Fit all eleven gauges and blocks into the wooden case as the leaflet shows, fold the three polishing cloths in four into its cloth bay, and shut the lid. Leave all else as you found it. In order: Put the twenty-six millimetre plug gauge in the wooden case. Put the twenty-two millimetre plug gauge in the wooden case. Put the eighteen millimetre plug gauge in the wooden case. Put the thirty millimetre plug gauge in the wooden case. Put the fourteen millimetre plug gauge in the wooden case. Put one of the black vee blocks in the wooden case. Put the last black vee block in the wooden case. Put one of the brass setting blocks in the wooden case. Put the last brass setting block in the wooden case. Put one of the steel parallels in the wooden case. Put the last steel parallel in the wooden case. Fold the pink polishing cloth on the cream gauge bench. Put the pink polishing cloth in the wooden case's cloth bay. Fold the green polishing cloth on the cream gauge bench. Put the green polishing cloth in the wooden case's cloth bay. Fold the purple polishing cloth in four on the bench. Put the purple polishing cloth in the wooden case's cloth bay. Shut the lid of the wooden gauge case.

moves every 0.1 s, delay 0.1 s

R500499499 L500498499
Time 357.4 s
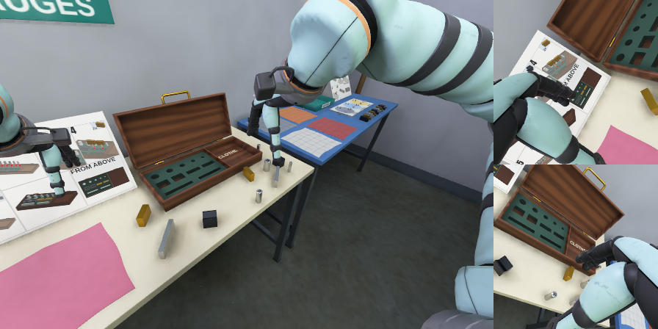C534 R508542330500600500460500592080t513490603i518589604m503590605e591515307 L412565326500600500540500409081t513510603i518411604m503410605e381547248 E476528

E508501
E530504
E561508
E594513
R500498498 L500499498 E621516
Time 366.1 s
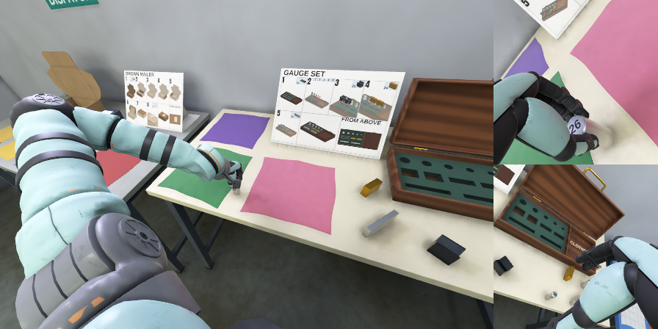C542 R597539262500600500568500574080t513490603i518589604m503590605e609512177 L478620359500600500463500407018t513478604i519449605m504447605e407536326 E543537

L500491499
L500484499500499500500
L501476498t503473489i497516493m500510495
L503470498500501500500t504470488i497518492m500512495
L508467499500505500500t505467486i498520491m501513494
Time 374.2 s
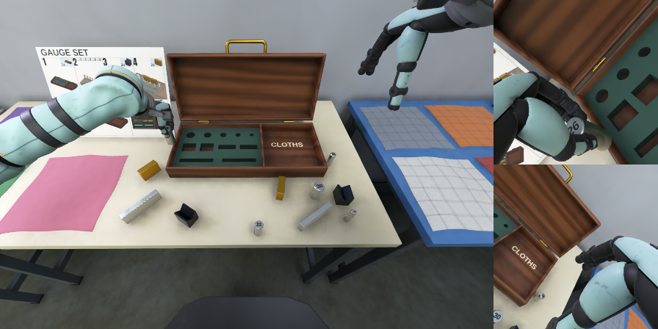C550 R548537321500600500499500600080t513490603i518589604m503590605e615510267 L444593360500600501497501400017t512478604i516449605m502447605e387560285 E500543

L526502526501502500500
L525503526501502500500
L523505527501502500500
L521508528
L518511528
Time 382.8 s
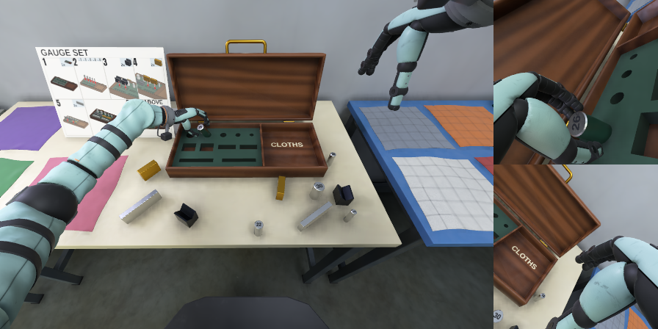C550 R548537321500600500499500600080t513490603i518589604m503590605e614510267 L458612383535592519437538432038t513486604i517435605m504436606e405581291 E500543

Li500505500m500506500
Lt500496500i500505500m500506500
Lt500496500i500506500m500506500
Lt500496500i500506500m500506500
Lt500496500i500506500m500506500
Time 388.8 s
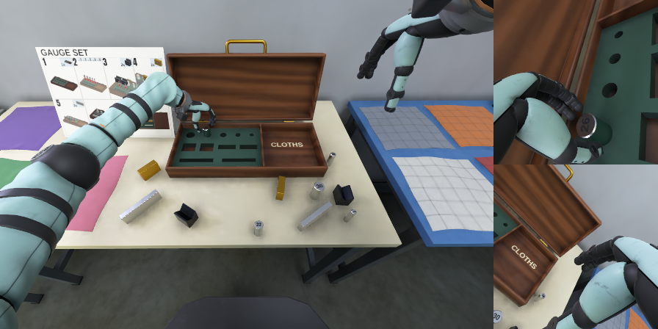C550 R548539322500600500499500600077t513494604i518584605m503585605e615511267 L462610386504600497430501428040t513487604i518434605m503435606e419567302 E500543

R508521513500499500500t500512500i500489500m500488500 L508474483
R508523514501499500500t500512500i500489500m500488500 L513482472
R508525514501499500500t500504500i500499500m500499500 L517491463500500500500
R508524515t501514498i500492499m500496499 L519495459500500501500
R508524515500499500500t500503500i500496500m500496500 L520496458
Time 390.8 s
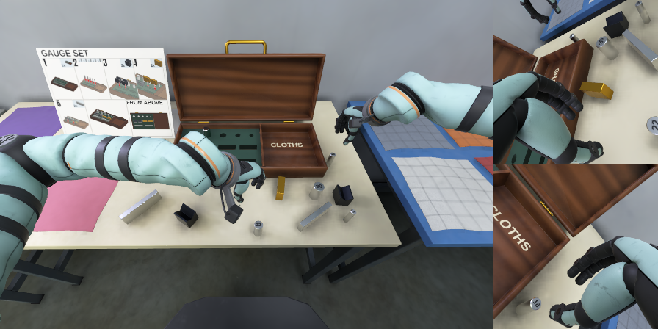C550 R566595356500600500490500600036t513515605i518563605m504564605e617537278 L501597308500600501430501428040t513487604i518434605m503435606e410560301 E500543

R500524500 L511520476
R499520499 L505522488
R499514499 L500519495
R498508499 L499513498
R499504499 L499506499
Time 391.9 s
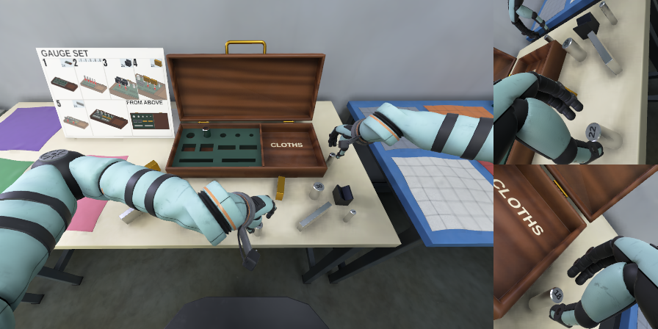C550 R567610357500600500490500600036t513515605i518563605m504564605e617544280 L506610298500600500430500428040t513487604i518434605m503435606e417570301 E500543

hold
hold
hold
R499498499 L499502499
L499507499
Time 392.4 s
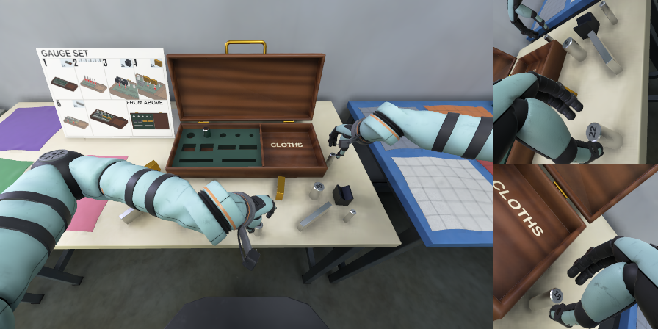C550 R567609357500600500490500600036t513515605i518563605m504564605e617543280 L506610298500600500430500428040t513487604i518434605m503435606e417570301 E500543

L499512498500500501500
L499515498
L499512499
L499507499
hold
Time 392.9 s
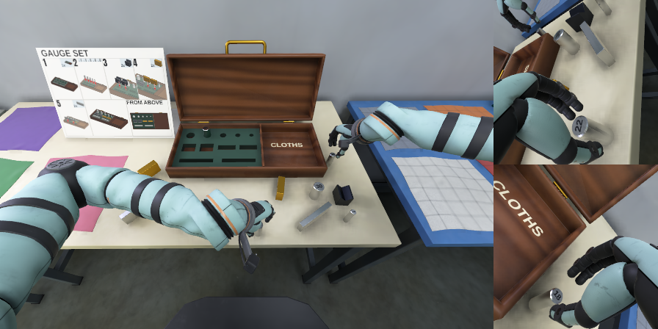C550 R567609357500600500490500600036t513515605i518563605m504564605e617543280 L506616298499600500430500428040t513487604i518434605m503435606e417575299 E500543

L500499499
hold
hold
Lt500497500i500502500m501504499
Lt500495500i500505500m501506499
hold
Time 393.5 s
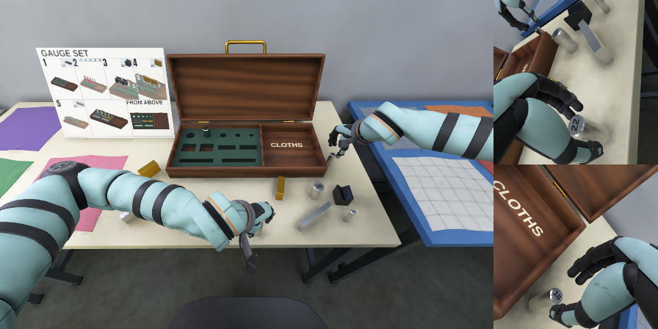C550 R567609357500600500490500600036t513515605i518563605m504564605e617543280 L506617298499600500430500428037t513486605i518435605m503436605e417575299 E500543

Lt500495500i500504500m500505500
Lt500496500i500504500m500504500
Lt500496500i500504500m500504500
Lt500496500i500504500m500504500
Lt500496500i500504500m500504500
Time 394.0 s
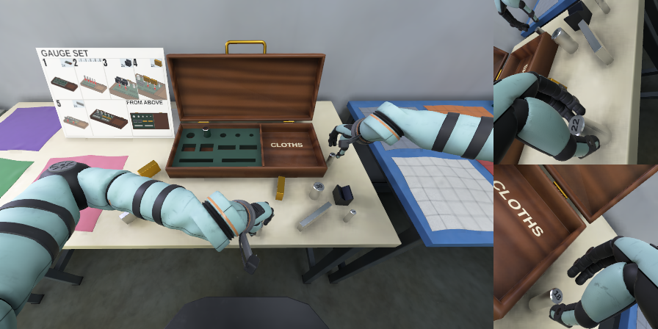C550 R567609357500600500490500600036t513515605i518563605m504564605e617543280 L506617298499600500430500428023t513479605i518442605m504444605e417575299 E500543

Lt500496500i500504500m500504500
Lt500496500i500504500m500504500
Lt499500500i500504500m500499500
Li500504500m500499500
Lt500495499i500501500m500501500
Lt501490497i500503499m500503499
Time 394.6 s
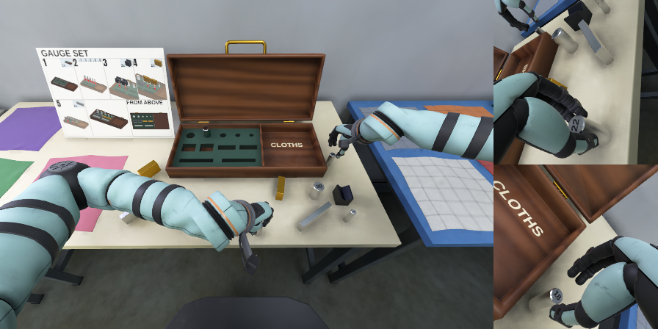C550 R567609357500600500490500600036t513515605i518563605m504564605e617543280 L506617298499600500430500428018t513477605i518447605m504446605e417575299 E500543

Lt501491498i500501499
Lt501494498
Lt501494499i500503499m500503499
Lt501493498i500504499
hold
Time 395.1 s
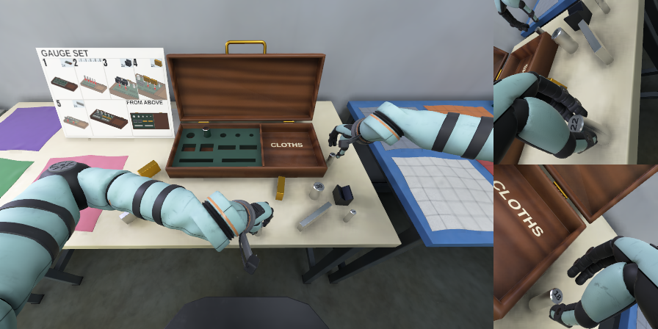C550 R567609357500600500490500600036t513515605i518563605m504564605e617543280 L506617298499600500430500428016t513475604i518446605m504446605e417575299 E500543

L499497499t500493498
L499490499i499504499
L499480499
L499471499
L499464500m500504499
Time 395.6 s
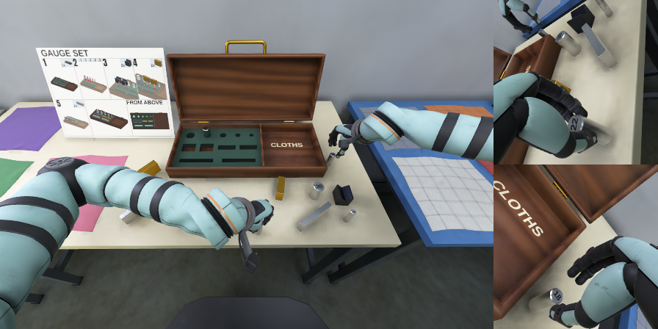C550 R567609357500600500490500600036t513515605i518563605m504564605e617543280 L506613298499600500430500428016t513475604i518446605m503446605e417573300 E500543

L497465507500499500500t500492498i500505498
L494471516500498500500t500491497i500506498m500505498
L489482528500497500500t500490497
L486492537500496500500
L485497541501495499500
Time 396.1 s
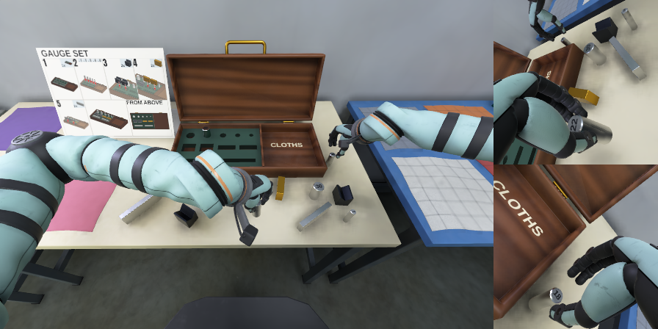C550 R567609357500600500490500600036t513515605i518563605m504564605e616543280 L503598305499600500432499427015t513475604i518447605m503447605e414560303 E500543

L485498542501495499500e486506494
Re499497501 L485498543501495500500
L485498542501495500500
L485497542501495500500
L484498542501494500500
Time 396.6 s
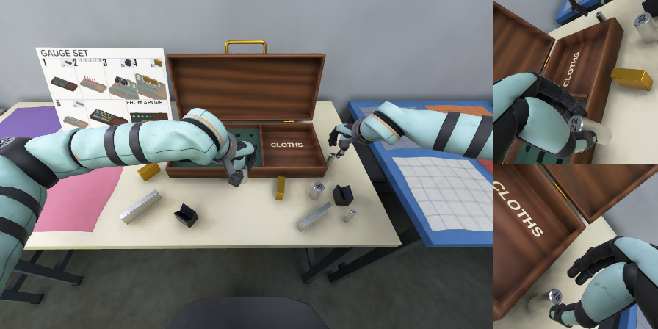C550 R567609357500600500490500600036t513515605i518563605m504564605e617543280 L495598329500600500439500421015t513475604i518447605m503447605e407561299 E500543

L485498542501494500500
L485498542501495500500
L485498542501495500500
L485497542501495500500
L486497541502495500500
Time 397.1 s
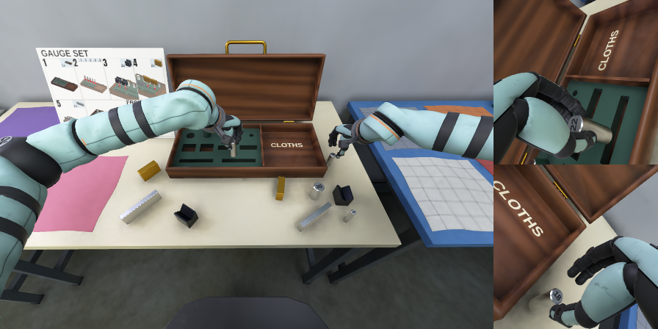C550 R567609357500600500490500600036t513515605i518563605m504564605e617543280 L487598353500600500447500415015t513475604i518447605m503447605e408560300 E500543

L486497541502495500500
L486497542501495500500
L486499541501495500500
L488505535502495500500
L491511527501496500500
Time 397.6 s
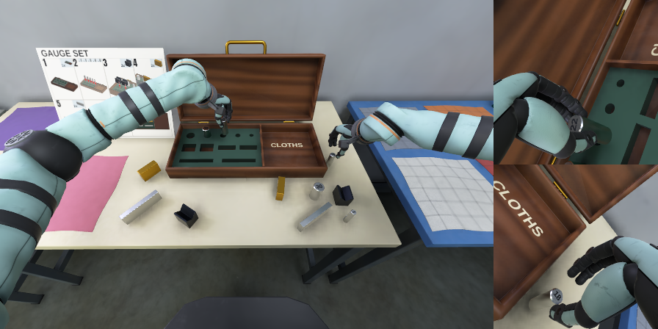C550 R567609357500600500490500600036t513515605i518563605m504564605e617543280 L479598377500600501455501411015t513475604i518447605m503447605e416560303 E500543

L495517515501498500500
L498521505
L500517499
L500510498
hold
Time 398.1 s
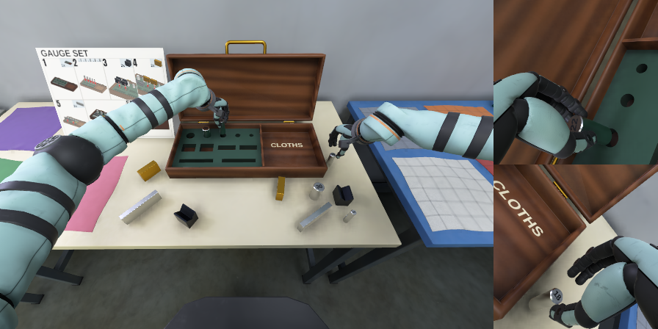C550 R567609356500600500490500600036t513515605i518563605m504564605e617542280 L477608385500600502459502409015t513475604i518447605m503447605e422564304 E500543

hold
L500498498
hold
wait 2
L499498498501500501500
L500499498502500503500
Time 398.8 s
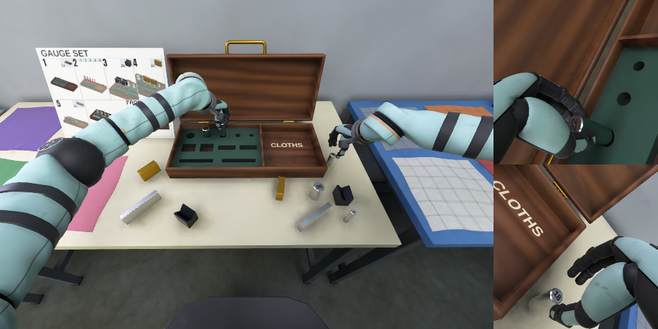C550 R567609356500600500490500600036t513515605i518563605m504564605e617543280 L477609385500600502459502409015t513475604i518447605m503447605e422565304 E500543

hold
L499499498
L499500498
L499500499t499491498m501505498
L499501499
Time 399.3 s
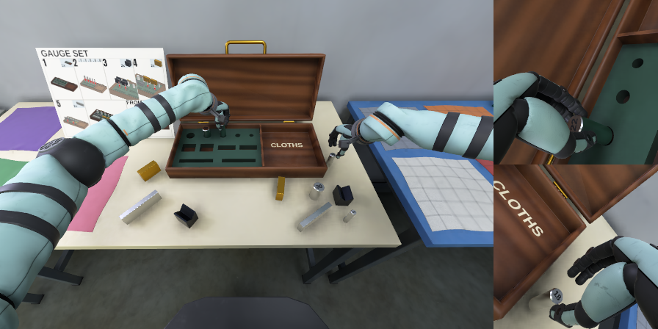C550 R567609356500600500490500600036t513515605i518563605m504564605e616543280 L477610385497600504459502409015t513475604i518447605m503447605e422565304 E500543

L499502498
L500503498
L500503498
L499504499
L499505499
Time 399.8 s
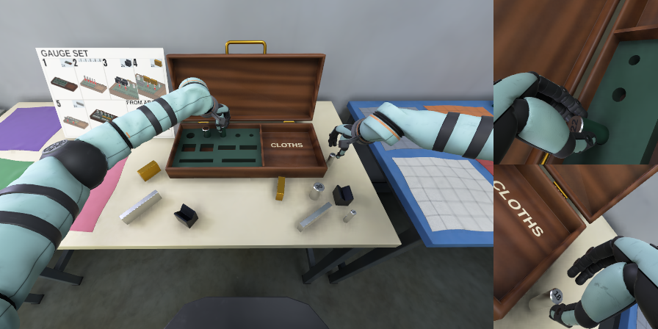C550 R567609356500600500490500600036t513515605i518563605m504564605e617543280 L477612385497600503459502409015t512475604i518447605m504447605e422566303 E500543

L499504498
L499503498t501490498
hold
hold
hold
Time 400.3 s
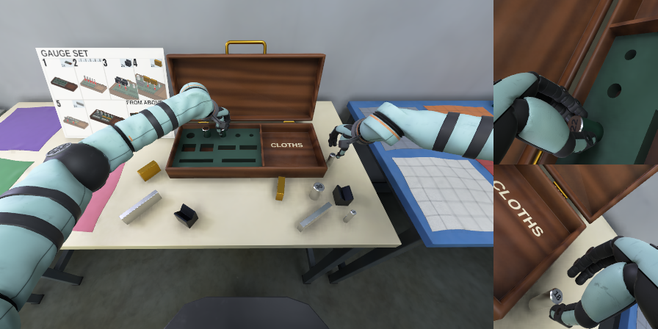C550 R567609356500600500490500600036t513515605i518563605m504564605e617543280 L477615385497600504459502409015t513475605i518447605m504447605e423568303 E500543

L499500499t501493498i499504499m500504498
Lt500498500i500501500m500501500
L499499498t500501500i500499500m500499500
Lt500501500i500499500m500499500
Lt500502500i500498500m500498500
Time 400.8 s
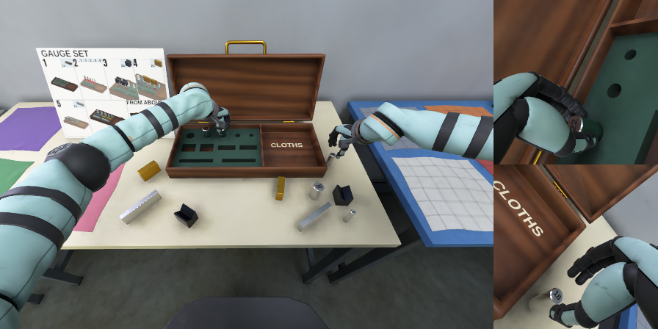C550 R567609357500600500490500600036t513515605i518563605m504564605e616543280 L477615385497600504459502409017t513476605i518447605m503446605e423568303 E500543

Lt500503500i500498500m500498500
Lt500506500i500494500m500494500
Lt500508500i500489500m500492500
Li500491501
Li500496501
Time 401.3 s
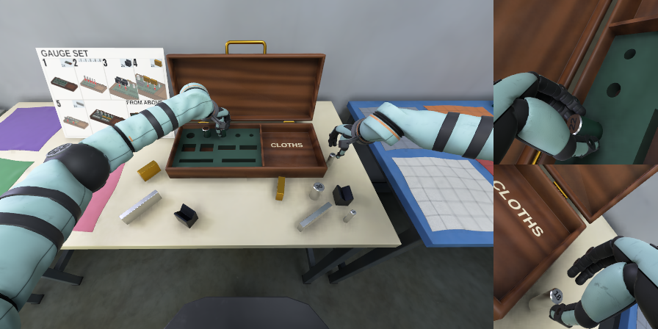C550 R567609357500600500490500600036t513515605i518563605m504564605e617543280 L477615385497600504459502409028t513481605i518440605m503440605e423568303 E500543

hold
Li500501500
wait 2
R499501498 L500490499
R499504499 L499482498
R499507499500500501500 L498475497
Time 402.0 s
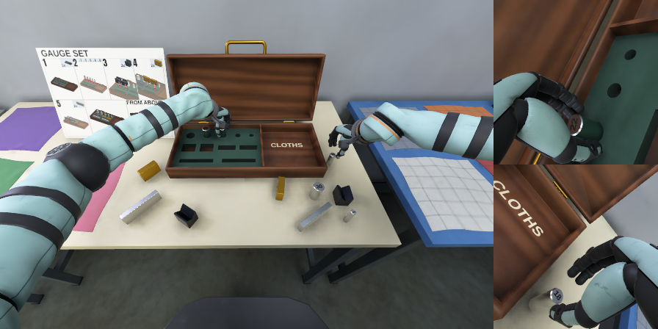C550 R567610356500600500490500600036t513515605i518563605m504564605e617543280 L477614385497600504459502409036t512485605i518436606m503436605e423567303 E500543

R499510499 L496471494
R499511499 L491475486500501500500
R499511498 L483481478t500502500i500498500m500498500
R499508498 L478486472499502499500t500507500i500493500m500493500
R499503499 L476490468
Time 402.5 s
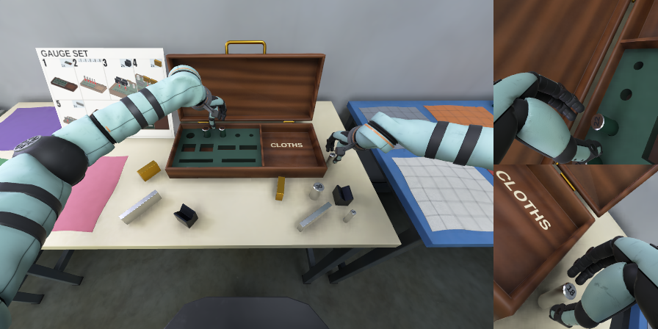C550 R567616356499600500490500600036t513515605i518563605m504564605e616546280 L473602380497600504458503409037t512485605i518436606m503436605e414562302 E500543

R499500499 L475492467498502499500
L475492466498502499500
L475492466498502500500
L475493466498502500500e469490479
L475493467498502499500
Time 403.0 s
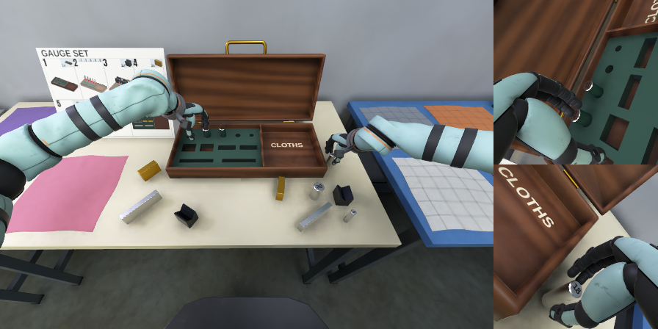C550 R567617356499600500490500600036t513515605i518563605m504564605e616547281 L460597362499600503455502411050t512492605i518429606m503429605e394560291 E500543

L475493468498502499500
L479493471499502499500
L483494476499502500500
L487495483
L491497488499501500500
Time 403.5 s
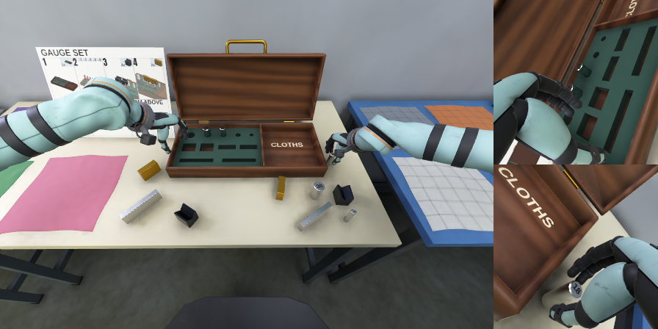C550 R567617356500600500490500600036t513515605i518563605m504564605e616547281 L449594347500600502452501413050t512492605i518429606m503429605e380554278 E500543

L496498493
hold
hold
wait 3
R501499499 L500499500
hold
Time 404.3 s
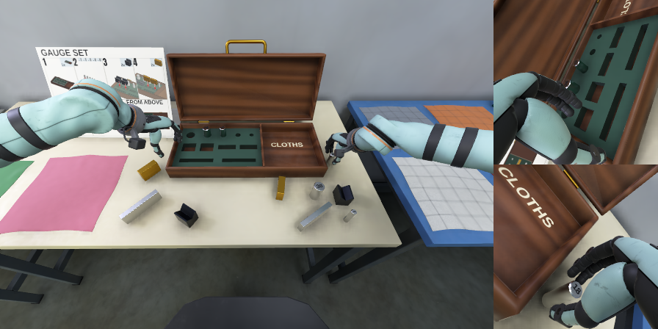C550 R567617356500600500490500600036t513515605i518563605m504564605e616547281 L446593343500600501451500413050t512492605i518429606m503429605e378553275 E500543

hold
hold
Rt500506500i500496500m500495500
hold
Rt500506500i500496500m500495500
Rt500506500i500496500m500495500
